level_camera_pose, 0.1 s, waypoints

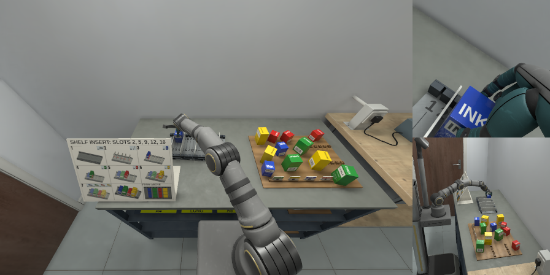R -167 608 628, -26 97 2, 7 0 100, 27, tips 13 14 104, 13 69 106, 5 38 52. Base. Head 0 46. Camera 682, 0 72 70, 100 0 0
R458652407474597502507500600027t500500500i500500500m500500500 B500500500 E500500

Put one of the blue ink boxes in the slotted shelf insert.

R458652407474597502507500600012t501509499i501492499m500500501 E496499
